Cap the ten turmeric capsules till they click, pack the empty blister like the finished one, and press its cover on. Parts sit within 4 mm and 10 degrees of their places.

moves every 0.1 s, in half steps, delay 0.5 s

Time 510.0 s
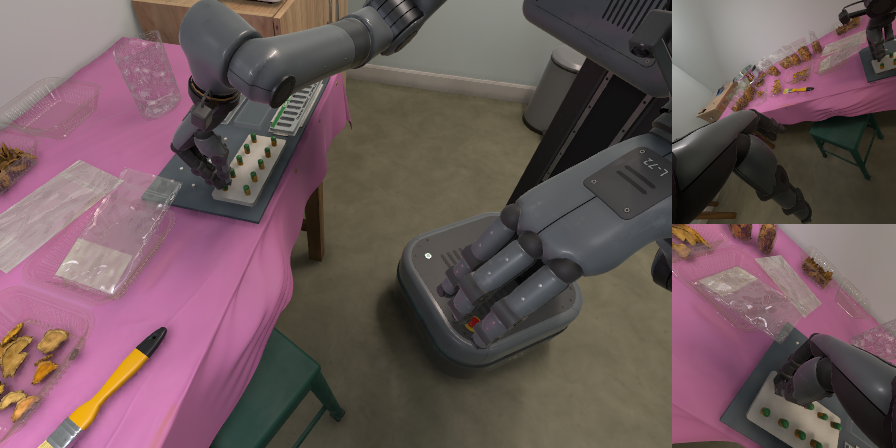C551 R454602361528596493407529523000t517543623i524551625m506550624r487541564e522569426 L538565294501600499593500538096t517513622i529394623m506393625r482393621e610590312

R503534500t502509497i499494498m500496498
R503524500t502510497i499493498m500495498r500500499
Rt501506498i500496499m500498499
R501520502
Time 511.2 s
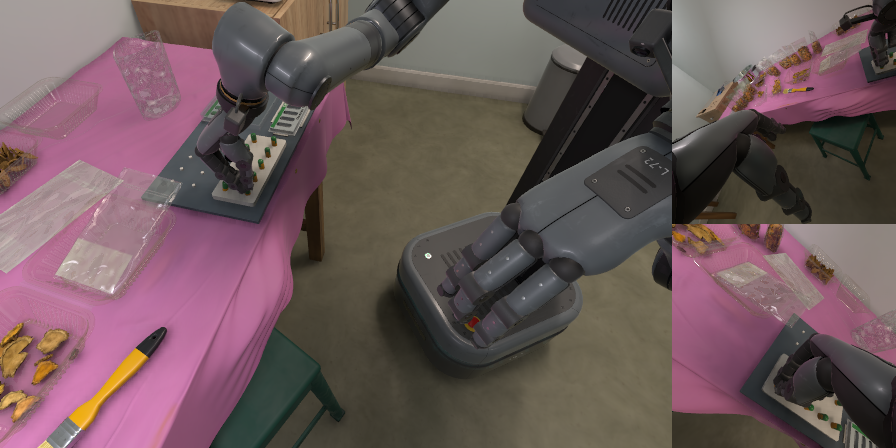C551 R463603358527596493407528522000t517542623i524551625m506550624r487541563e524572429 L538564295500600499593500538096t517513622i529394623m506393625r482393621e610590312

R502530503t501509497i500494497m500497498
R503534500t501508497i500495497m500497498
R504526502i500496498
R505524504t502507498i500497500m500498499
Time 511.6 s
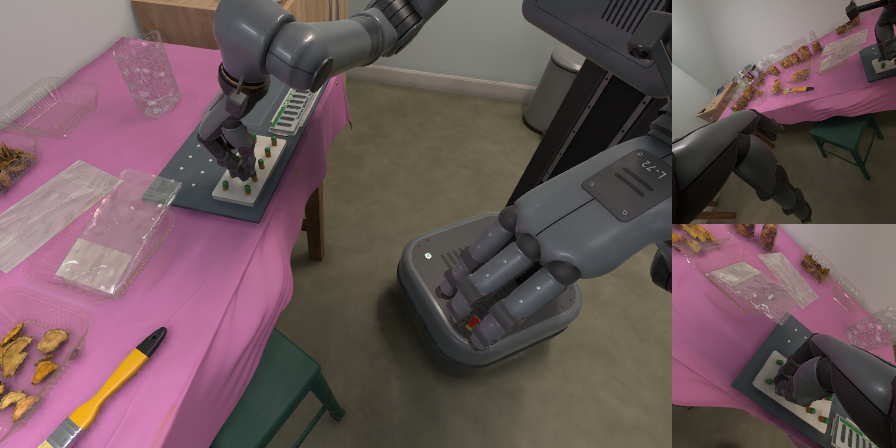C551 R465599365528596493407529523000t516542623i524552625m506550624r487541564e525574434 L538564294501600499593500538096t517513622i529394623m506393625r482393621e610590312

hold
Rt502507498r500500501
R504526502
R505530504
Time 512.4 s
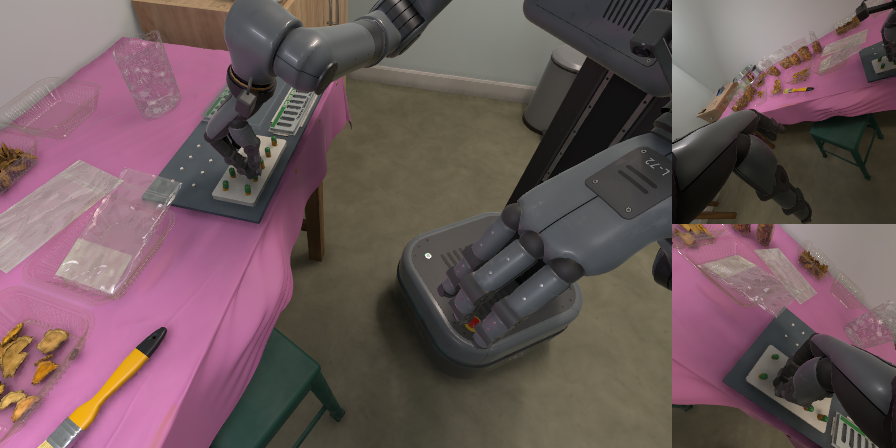C551 R465603366527596492406528522000t515540624i524548624m506549623r487541563e526575435 L538564295500600499593500538096t517513622i529394623m506393625r482393621e610589312

R506542505
R506542505
hold
hold
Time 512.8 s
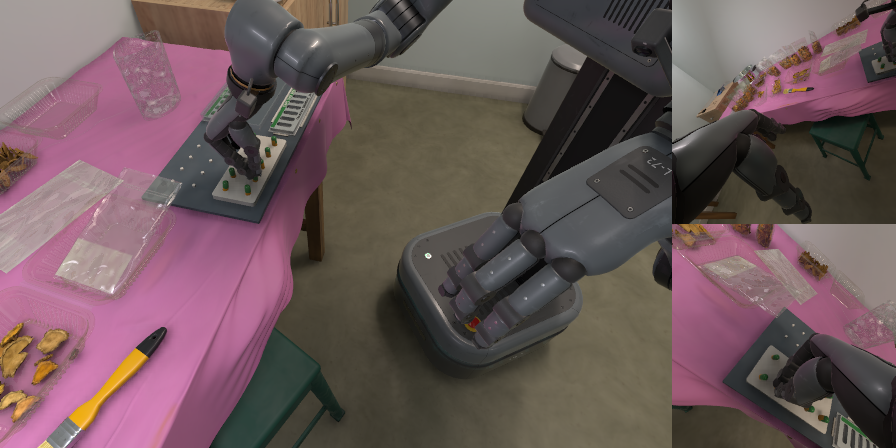C551 R465603365526596492406527522000t515539624i523547624m506548623r487541564e526575435 L539564295500600499593500538096t517513622i529394623m506393625r482393621e610589312

R509520506
R509500506
R505488504
R498480504t502507498i500500499m500500499e488490501
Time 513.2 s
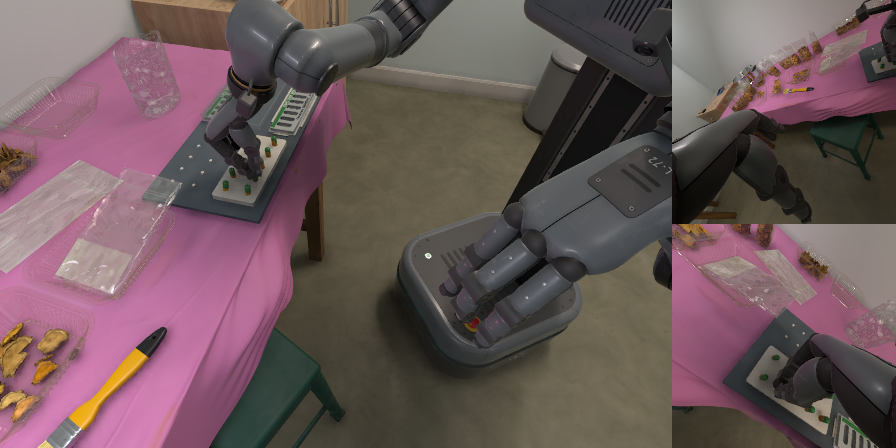C551 R465603365526596492406527522000t515538624i523546623m506548623r487541564e526575435 L539564295500600499593500538096t517513622i529394623m506393625r482393621e610589312

R466480507m500499500r500500501
R439490514t502508497i500497498m500498499
R448506509t502511496i500495498m500496498r500500499
R475518506t502512496i499494498
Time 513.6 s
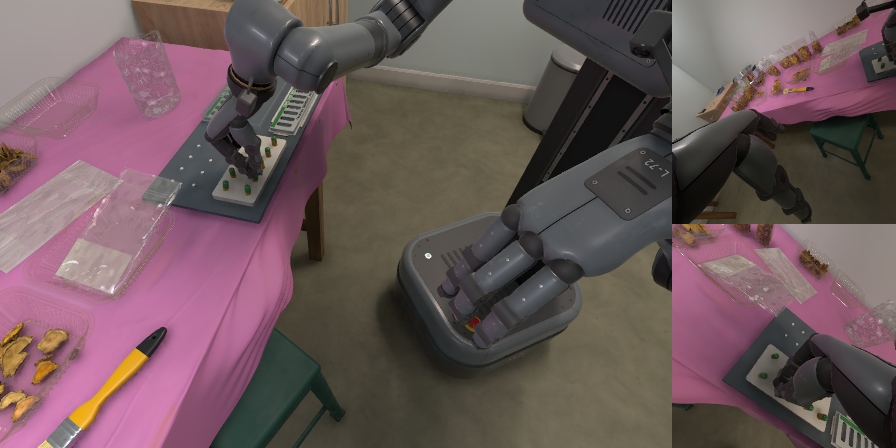C551 R466602366528596493407529522000t516540624i524550625m506549624r487541564e526575435 L538565294501600499593500538096t517513622i529394623m506393625r482393621e610590312

R496520501t502512496i499493498m500495498
R501520502t501505499i500497499m500499500r500500497
R503530500t501502499
R504544502r500501498
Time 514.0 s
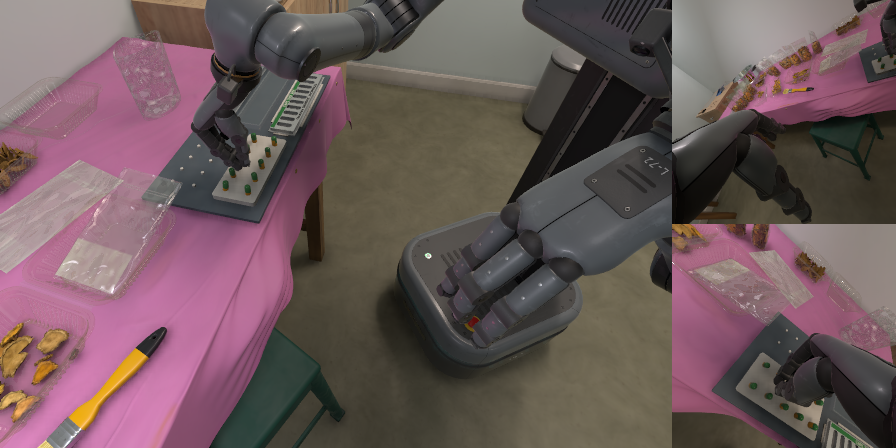C551 R457599368528596493407529523000t516542623i524552624m506550624r487541564e522571434 L538564295500600499593500538096t517513622i529394623m506393625r482393621e610590312

R507544503t502507498i500498500m500498499r500500501
R510544503
Rt502510497r500500502
Rr500500502
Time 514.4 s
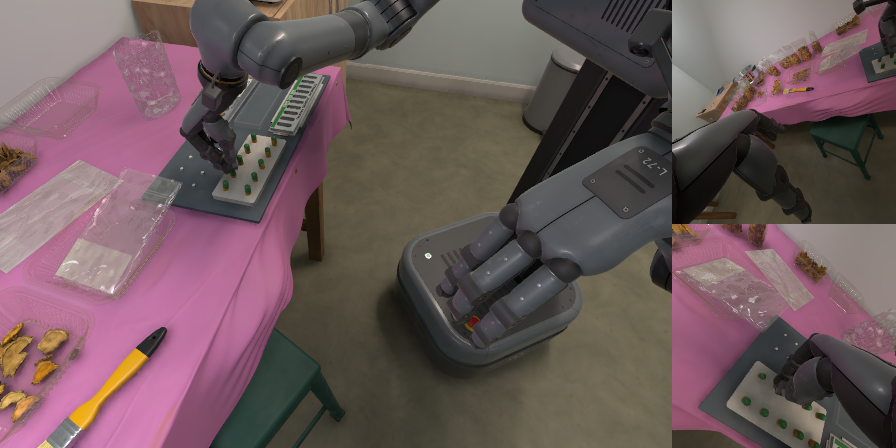C551 R455602368527596493407528522000t516541624i524550624m506550624r487541562e522571434 L538564295500600499593500538096t517513622i529394623m506393625r482393621e610590312

hold
hold
R507544503
R507546503
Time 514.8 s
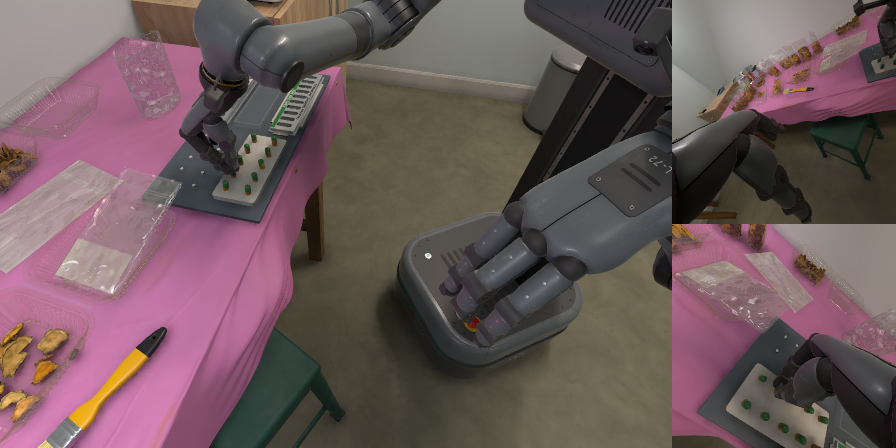C551 R455603368526596492406527522000t515538624i523546623m506548623r487541562e522571434 L539564295500600499593500538096t517513622i529394623m506393625r482393621e610590312

hold
hold
R508518504
R508494504
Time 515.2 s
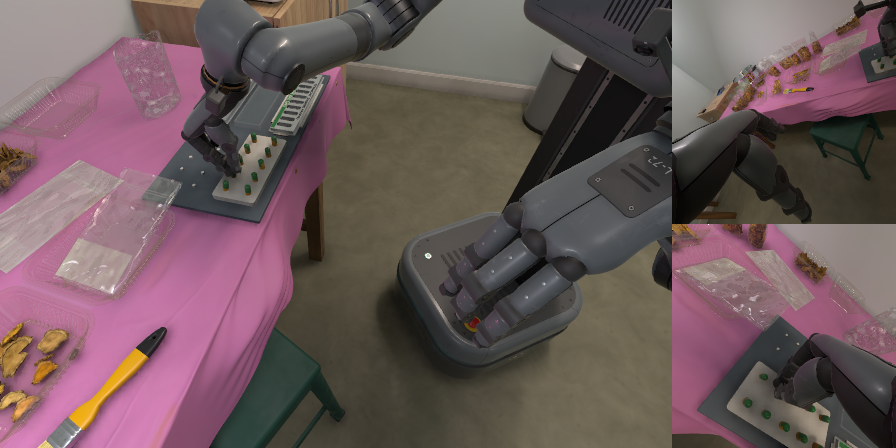C551 R455604368526596492406527522000t515537624i524547624m506547622r487541563e523572434 L539564295500600499593500538096t517513622i529394623m506393625r482393621e610590312

R505482504
R505474507t502507498i500496498m500498499
R507478527t502504499i500499499m500499500
R509492545t502506498i500498498m500499499
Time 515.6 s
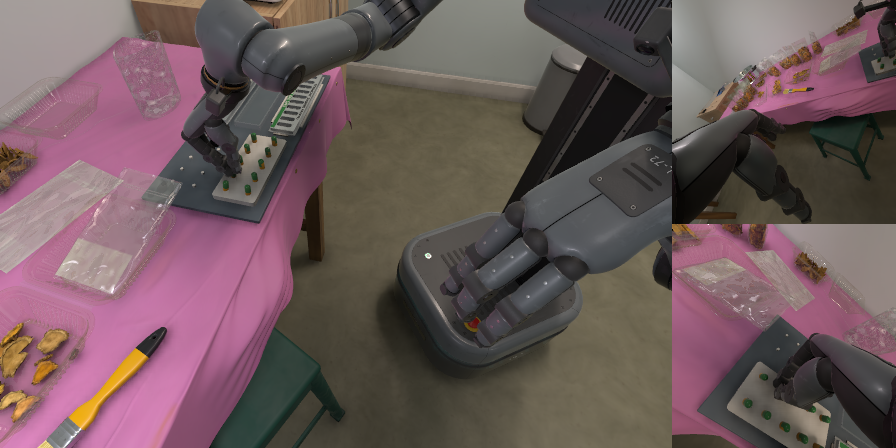C551 R455604368526596492406527522000t515537624i524547624m506548622r487541563e523572434 L539564295500600499593500538096t517513622i529394623m506393625r482393621e610590312

R506508540t502508497i500497498m500498498e509510538
R502518520500500500500t502510497i500495498m500497498
R502520506t502511497i499494498m500496498r500500499
R503522500t502511496m500495498
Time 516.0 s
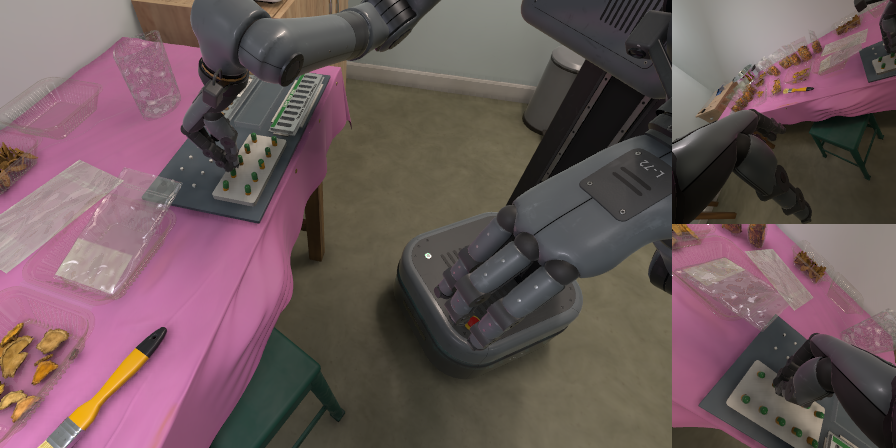C551 R457600369528596493407529522000t516542623i524550625m506549624r487541563e522572436 L538564294501600499593500538096t517513622i529394623m506393625r482393621e609590312

R504536499t502509497m500496498r500500497
R506554501t502505498i500496499m500497499
R505550504r500500499
R503548505r500500501
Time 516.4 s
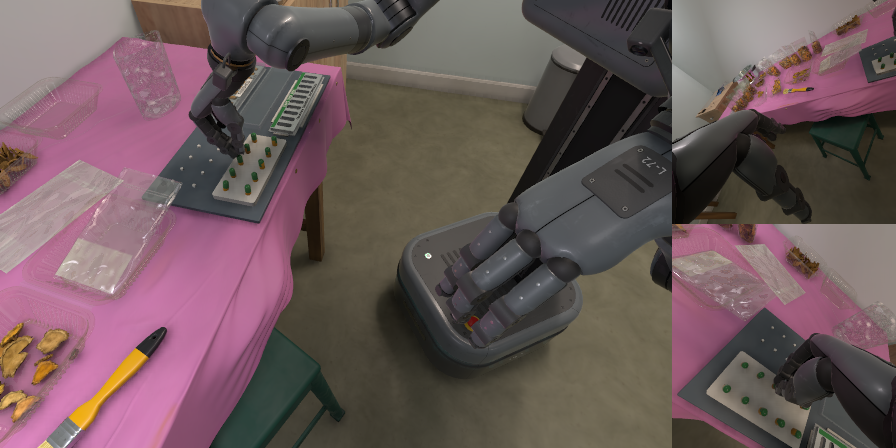C551 R458602376528596493407529523000t516543623i524552625m506550624r487541563e524574441 L538564295501600499593500538096t517513622i529394623m506393625r482393621e610589312

Rr500500502
Rm500501501
R506540505
R506518505
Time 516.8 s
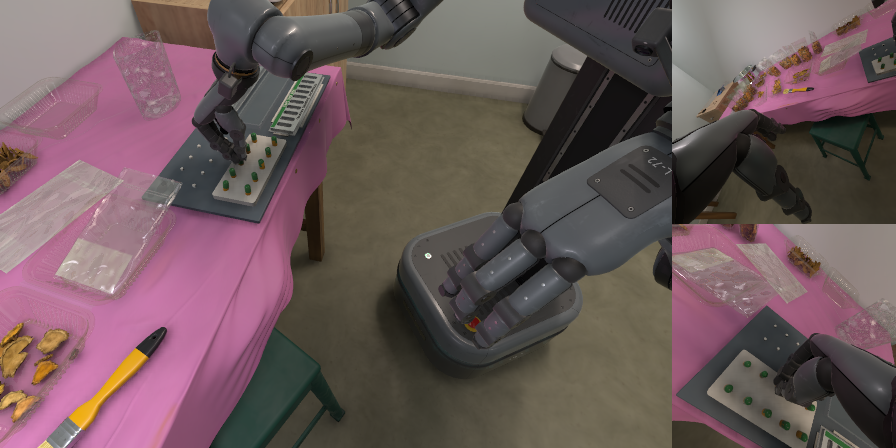C551 R458604376525596492406527522000t516540624i524550624m506548623r487541561e525574441 L539564295500600499593500538096t517513622i529394623m506393625r482393621e610589312

R506494505
R505482504t501510497i500497499r500500501
R509474499t501510497m500498499
R533478491t501507499i500497499m500499500
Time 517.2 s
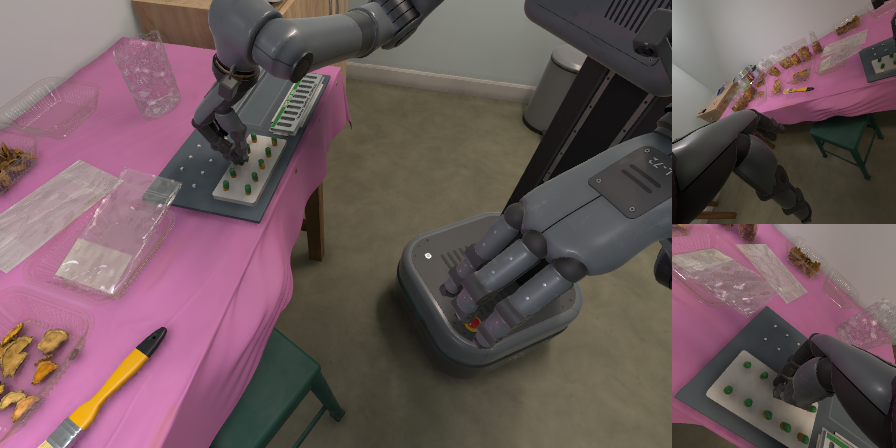C551 R457604376526596492406527522000t517537624i524548624m506546622r487541562e525574441 L539564295500600499593500538096t517513622i529394623m506393625r482393621e610589312

R556492485t501507498m500499499
R545508488t501506498i500497498
R521516492t501504499i500497499m500501500
R506520498t501507498i500495498m500498500
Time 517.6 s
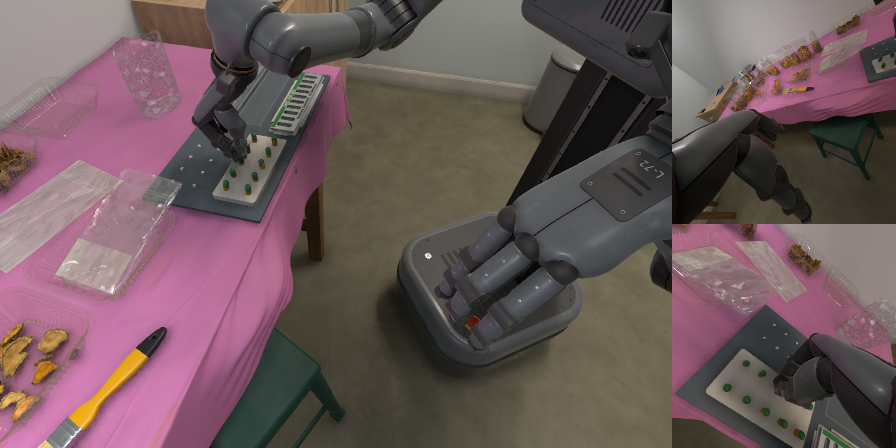C551 R458601376528596493407529523000t517542623i524550625m506548623r487541563e524574441 L538565295501600499593500538096t517513622i529394623m506393625r482393621e610590312

R502524499t501510497i499494498m500497499
R503536500t500502499i500497499m500499500r500500497
R504550502t501506498i500495499m500499500r500500498e509510513
R503552505r500500499
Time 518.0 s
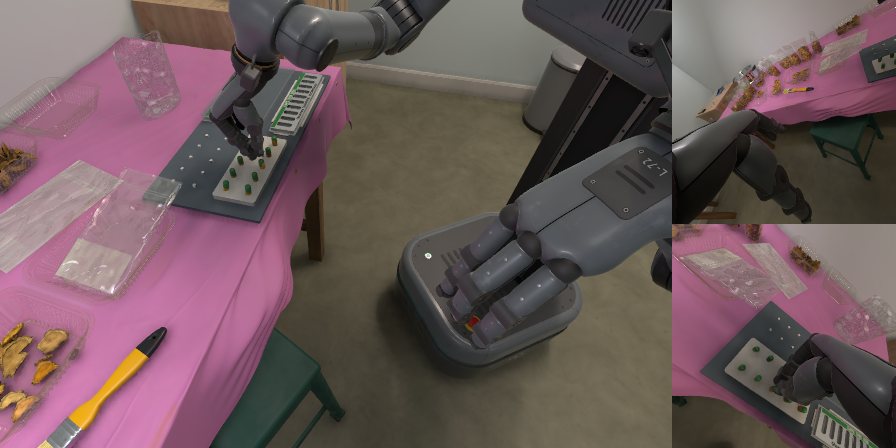C551 R467600374527596493407528523000t517542623i524552625m506549623r487541563e528577441 L538564294501600499593500538096t517513622i529394623m506393625r482393621e610589312

Rr500500502
R503548505
hold
R506540505
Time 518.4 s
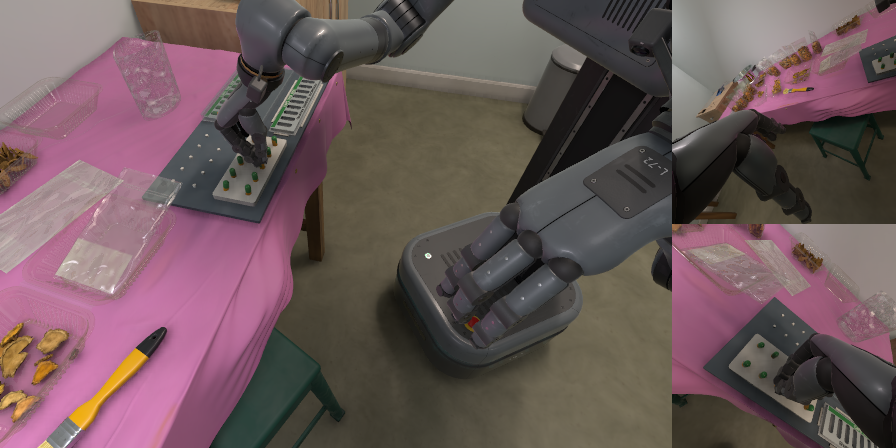C551 R467603373526596492406527522000t517541624i524550624m506546622r487541562e529578442 L539564295500600499593500538096t517513622i529394623m506393625r482393621e610589312

R506518505t500515495i500499499m500504503
R505494504
R503482505t500515495i500496498m500501501r500500499
R503474508t500508497i500497499m500502501
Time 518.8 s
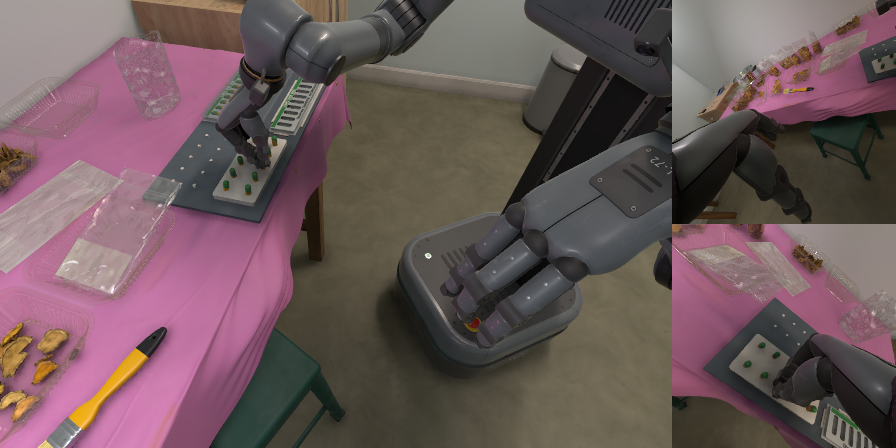C551 R467604373526596492406527522000t518537625i523546623m506542620r487541563e529578442 L539564295500600499593500538096t517513622i529394623m506393625r482393621e610590312

R506478525t500504499i500499500m500503502r500499500
R509492545t500505498i500498499m500503501r500500501
R506508540m500502501
R502516520t500506498r500500501
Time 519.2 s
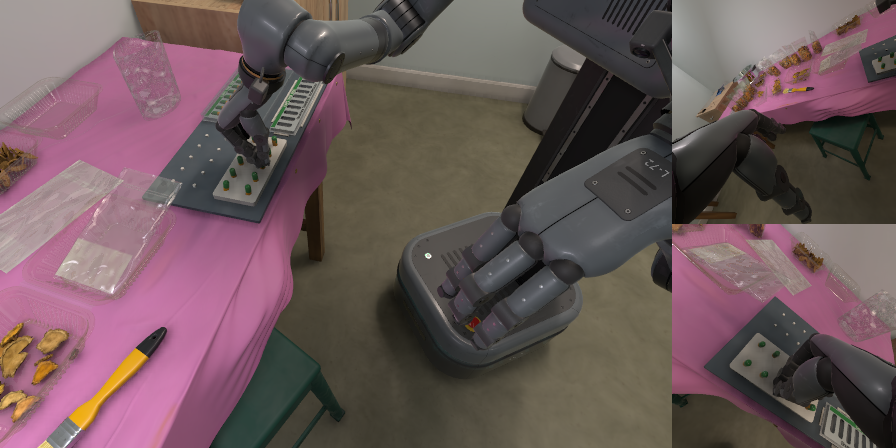C551 R468603374528596493407529522000t518542624i524549624m506545622r487541563e528578442 L538565294501600499593500538096t517513622i529394623m506393625r482393621e610590312

R501520504t501510497i500494498m500499500
R502522499t501512496i499493497r500500499
R503536500t500506499i500495499m500500501r500500497
R504550502t500506498i500496499
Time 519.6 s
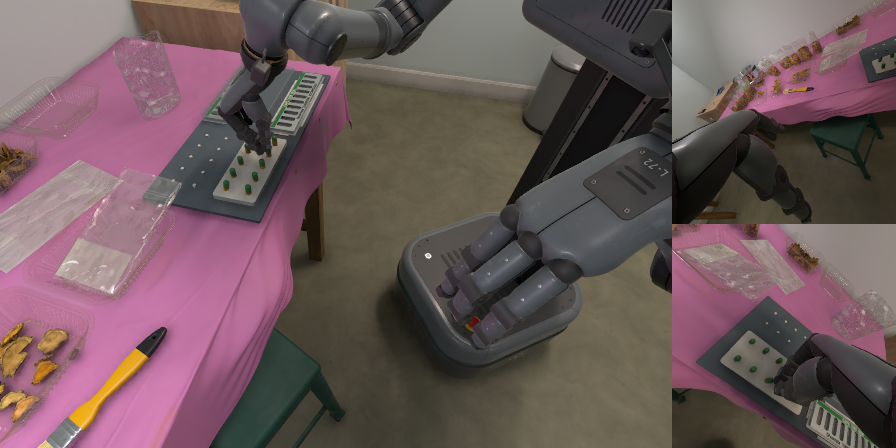C551 R469600380528596493407529523000t517541624i524552625m506547622r487541563e530579447 L538564294501600499593500538096t517513622i529394623m506393625r482393621e610590312

R505550504r500500499
Rr500500501
Rt500512496i500502501
Rt501515496i500502501m500507505
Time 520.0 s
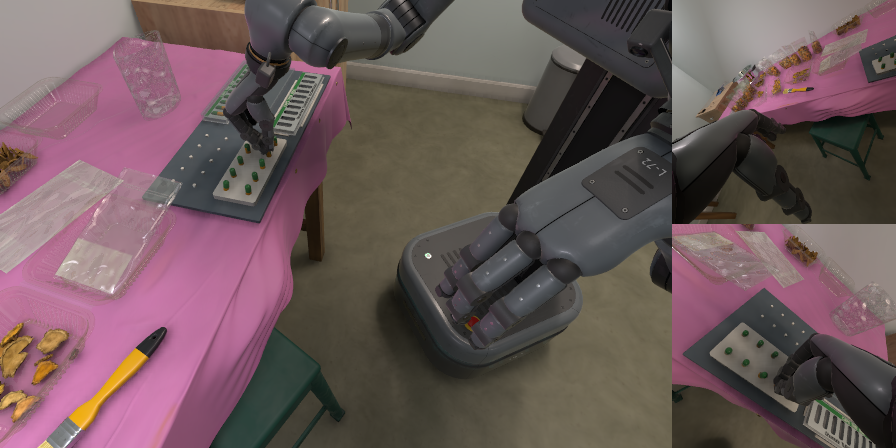C551 R469603381527596493407528522000t518543623i524550624m506546622r487541563e531580448 L538564294500600499593500538096t517513622i529394623m506393625r482393621e610590312

Rt501516495m500507505
Rt501518494i500501500m500506504
R500522510t502520494m500505504 L491502501
R501496509t502521493i500499500e495496506
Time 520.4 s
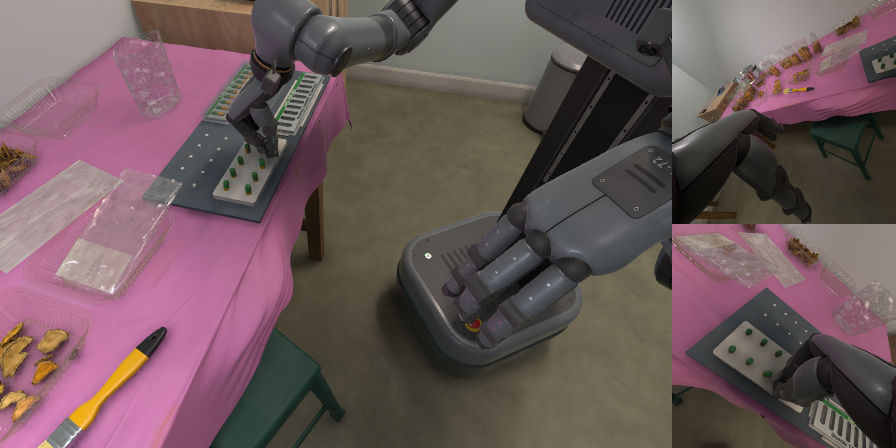C551 R470605381526596492406527522000t517536625i523543622m506539618r487541562e532581448 L539564294500600499593500538096t517513622i529394623m506393625r482393621e610590312

R500478507t502521493
R500470503m500501501r500500499 L499500498
R480472502t500503499i500504501m500508504r500500501 L504498499
R445484509t500502500m500508504r500500502
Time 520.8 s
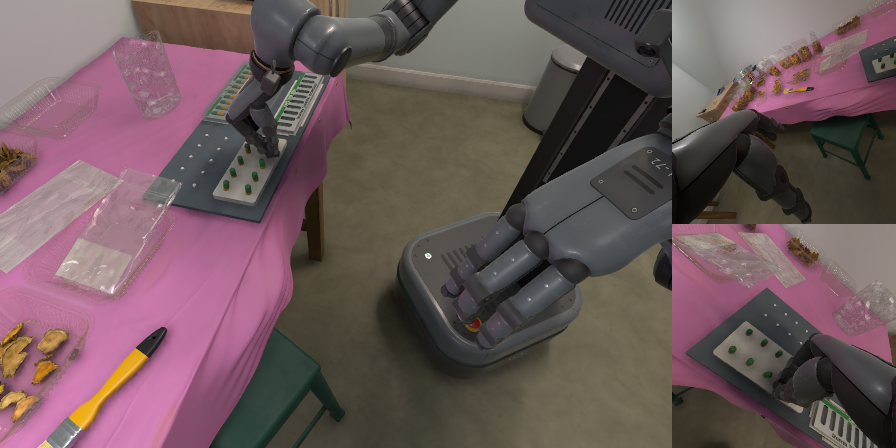C551 R470605381526596492406527522000t517536625i523542622m506539618r487541562e532581448 L539564294500600499593500538096t517513622i529394623m506393625r482393621e610590312

R440500512t500502499r500500503
R464514508t500506498i500499499m500505502
R488522504
R500520500t501512496i500494498m500499500
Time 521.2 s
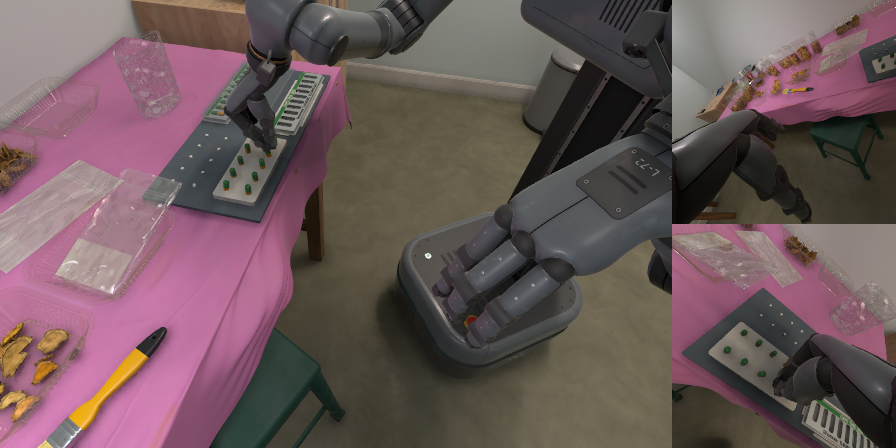C551 R469601382528596493407529523000t517540624i524548624m506543621r487541562e530579448 L538564295501600499593500537096t517513622i529394623m506393625r482393621e609590312

R503530500t501511496i500495498m500499500r500500497
R503546500t501509497i499493498m500498500
R504550502t500508498i500495499 L497502500
R505548504m500501502
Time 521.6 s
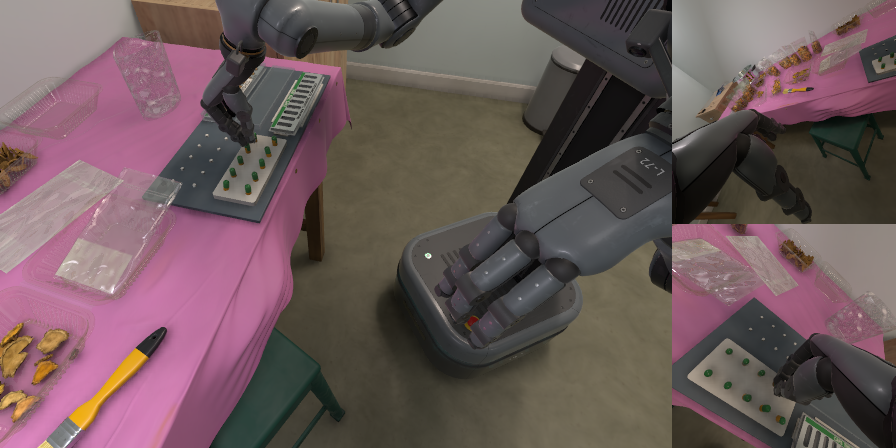C551 R460601384528596493407529523000t517541624i524552625m506548623r487541565e527576447 L538564295501600499593500537096t517513622i529394623m506393625r482393621e610590312

hold
Rr500500501
Rt500515495i500499499m500504503
R510528503t500517494m500504503
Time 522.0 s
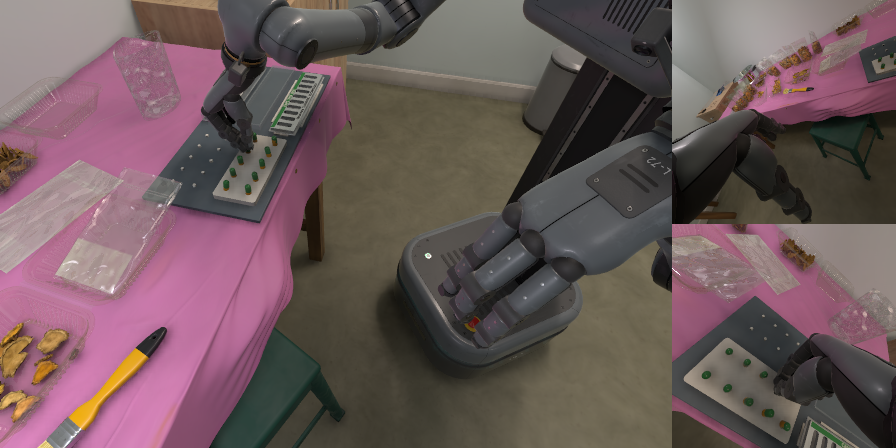C551 R460604383526596492406527522000t518540624i524549624m506544621r487541562e528577447 L539564295500600499593500538096t517513622i529394623m506393625r482393621e610589312

R508502504
R507486503t500518494i500496499m500502502
R505476504t500514495r500500499
R505476518t499504499i500498500m500505502
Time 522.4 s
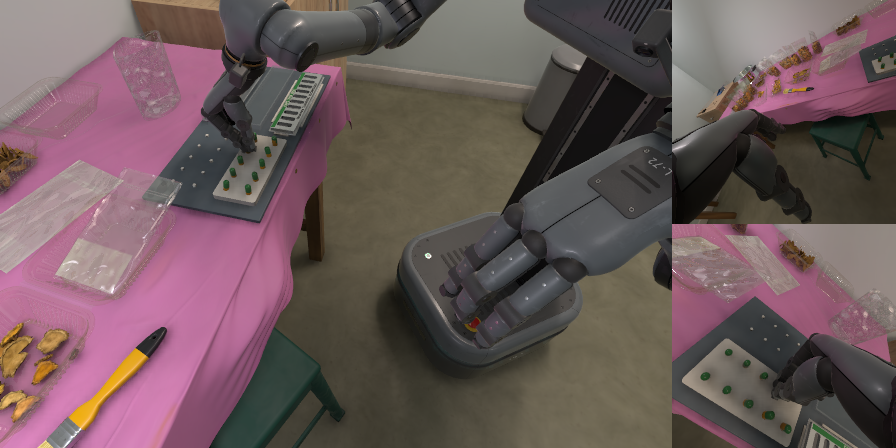C551 R459604384526596492406527522000t518535626i523545623m506541619r487541563e527577447 L539564295500600499593500538096t517513622i529394623m506393625r482393621e610590312

R509484540t499502499i500500499m500505502r500500501e507500534
R507500544t500502499r500500503
R504514527t500503499i500500499m500504502
R502520510t501506498i500500499m500502501
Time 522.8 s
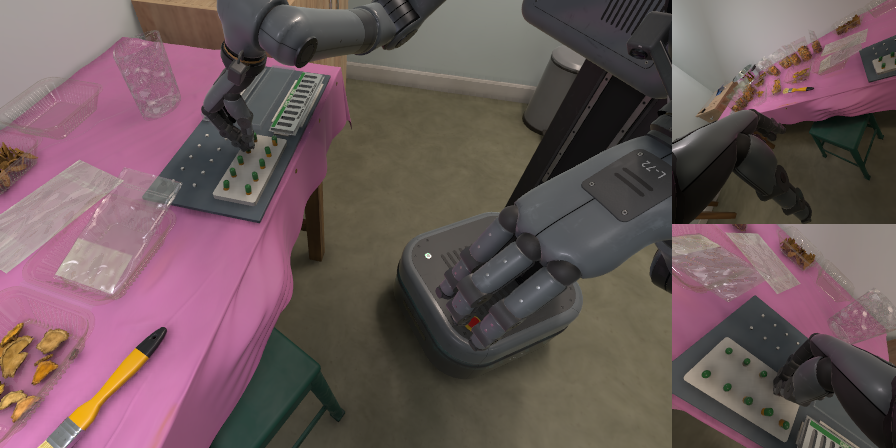C551 R460602384528596493407529522000t518542624i524550625m506545622r487541563e527577447 L538565294501600499593500538096t517513622i529394623m506393625r482393621e610590312

R501520502t501508498i500499499m500499500
R500530500m500499500
R503546500t502514496i500494498m500495499r500500498
R506550501t502511497i500498499m500498500
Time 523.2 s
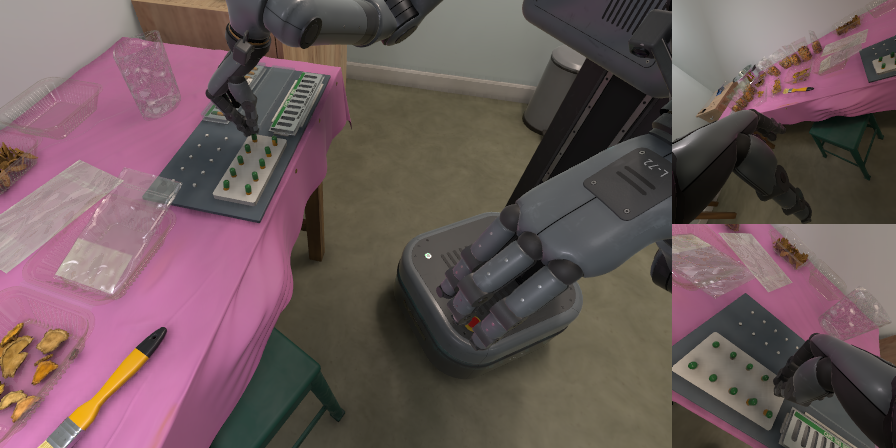C551 R461600391528596493407529523000t516540624i524550625m506549623r487541564e529578453 L538564295501600499593500538096t517513622i529394623m506393625r482393621e610590312

hold
R506548501
hold
R508546501
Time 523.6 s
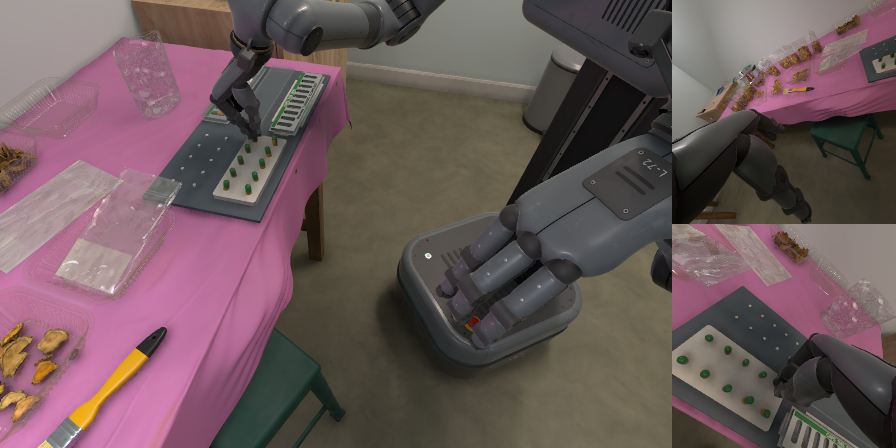C551 R461604392527596493407528523000t516539624i523547624m506547622r487541565e530578454 L538564295500600499593500538096t517513622i529394623m506393625r482393621e610589312

R510528500t500518495i500501500m500503503
R510502500
R508486501t501519494i500499500m500501502
R506476501t501518494i500497499r500500499
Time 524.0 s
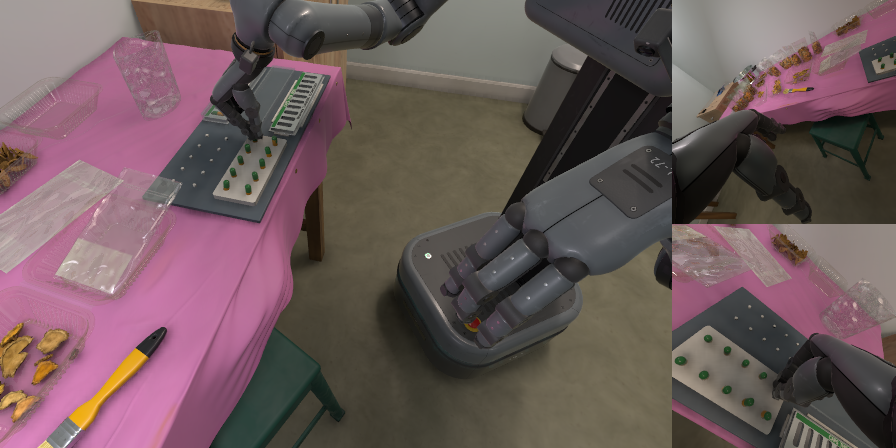C551 R461604392526596492406527522000t517534626i523544623m506543620r487541563e530579454 L539564295500600499593500538096t517513622i529394623m506393625r482393621e610590312

R523476494t501511497i500498500m500500501
R550486484t500502500i500504501m500506502r500500501
R553500485t500502499r500500503
R531512493
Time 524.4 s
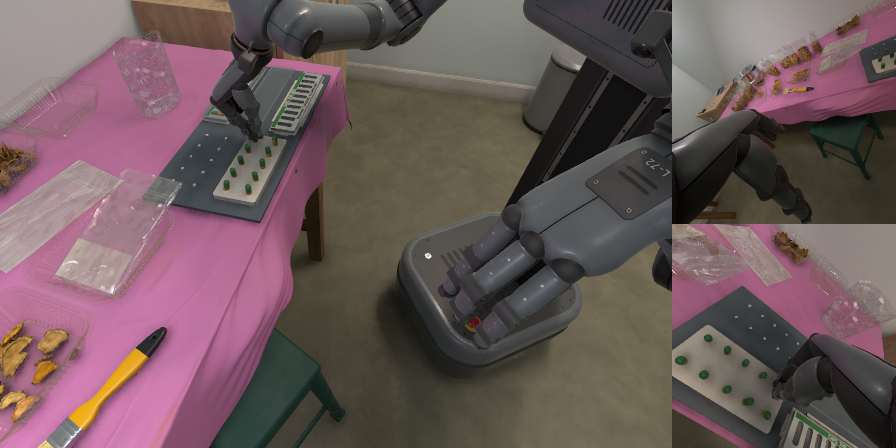C551 R462603392528596493407529522000t517538625i523546623m506545622r487541563e530579453 L538565294501600499593500538096t517513622i529394623m506393625r482393621e610590312

R510520498i500502500m500502501r500500502
R502524499
R503530500t502505499i500502500m500499500e506502508
R506546501t502510498i500498500m500496500
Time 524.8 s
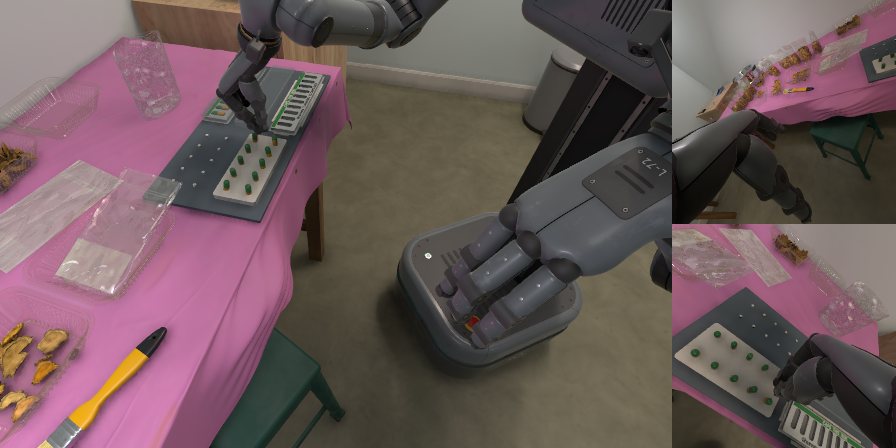C551 R469600390528596493407529522000t516539625i524549624m506547623r487541563e533581453 L538564294501600499593500538096t517513622i529394623m506393625r482393621e610590312

R504548502t502513497i500497499m500496499r500500499
R506548501502500496500
Rr500500498
hold
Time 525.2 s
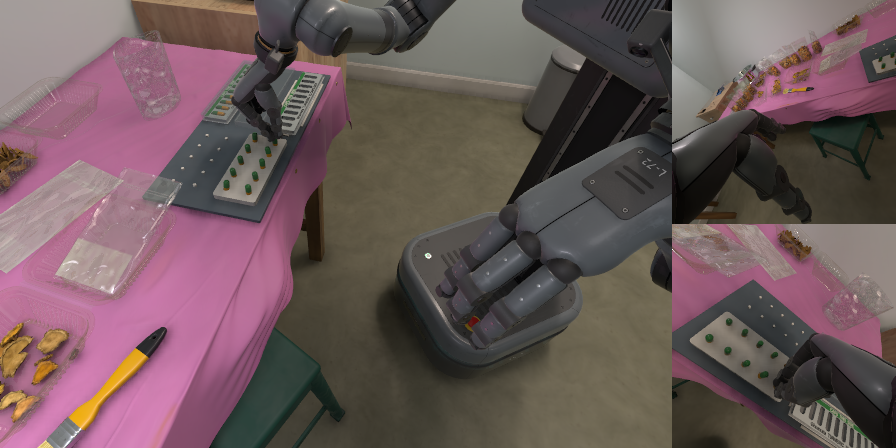C551 R471603389528596493407528523000t515538624i524548624m506550624r487541566e534582454 L538564295501600499593500538096t517513622i529394623m506393625r482393621e610589312

Rt503519495
R509538506t503521494i500499500m500502503r500500499
R508516504
R508492504t503523493i500498499m500501502r500500499
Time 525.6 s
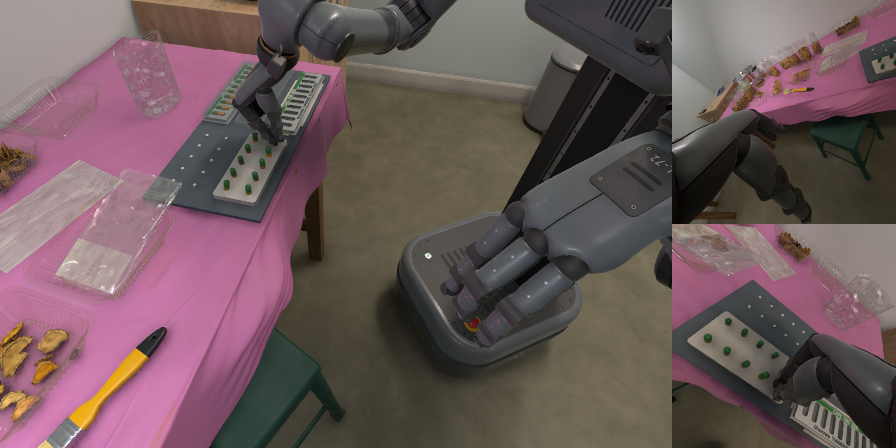C551 R471605389525596492406527522000t515534626i523545623m506543621r487541565e535581455 L539564295500600499593500538096t517513622i529394623m506393625r482393621e610589312

R505480504
R502474503500498500500t503519493i499493497m500498499
R501472502498490501500t501509496i500498499m500502500
R500476500497482502500t501498499i501506500m500510501r500500502
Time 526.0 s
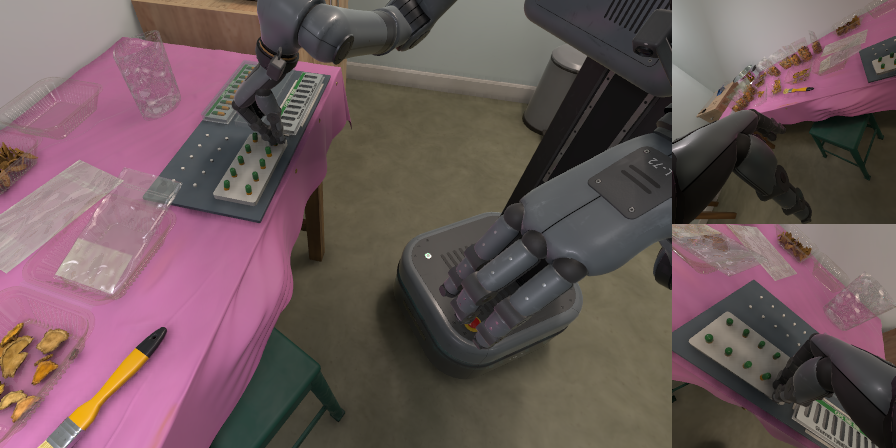C551 R471604389526596492406527522000t515533626i523545623m506543620r487541564e534582454 L539564294500600499593500538096t517513622i529394623m506393625r482393621e610590312

R497486500495468503500t500491500i501512501m500515502r500500504
R497496500495456506500t500491500i501513501m500514502
R497500500494446509500i501508500m500508501
R500500500494442512500
